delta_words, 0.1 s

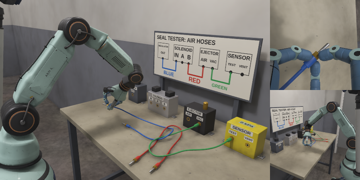R -145 457 1093, -57 77 28, 4 -31 95, 14, tips 0 -15 132, 13 8 132, -12 8 132. Base. Camera 1388, 0 32 95, 100 0 0

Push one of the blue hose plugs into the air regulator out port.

R left 7 up 7 away 34 tipaway 1 cw 4 tipleft 1 close 13t500505497i494496496m507496496 B500500500
